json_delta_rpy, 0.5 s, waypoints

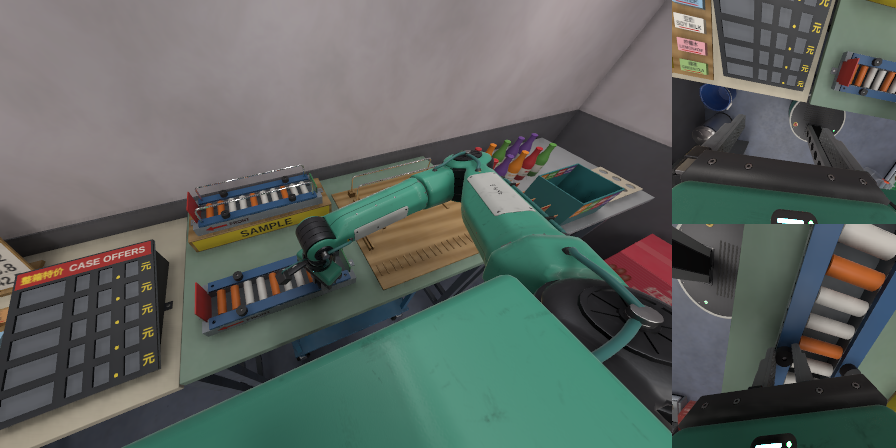R 396 -89 894, 1 1 -100, 90 44 1, 23. L 352 415 1172, 0 0 -100, 0 -100 0, 110. Base. Head -22 50. Camera 126 -24 1475, 59 -24 -77, -37 -93 0

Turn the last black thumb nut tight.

{"right": {"position": {"x": 0.5, "y": -6.4, "z": -0.7}, "rotation": {"roll": 0.0, "pitch": -0.1, "yaw": -60.8}, "grip": 0.14}, "left": {"position": {"x": 0.0, "y": -1.2, "z": 0.5}, "rotation": {"roll": 0.1, "pitch": 0.0, "yaw": 0.0}}, "base": {"forward": -0.1, "left": -0.2, "turn_left": 0.0}, "head": {"pan": 0.1, "tilt": 0.0}}
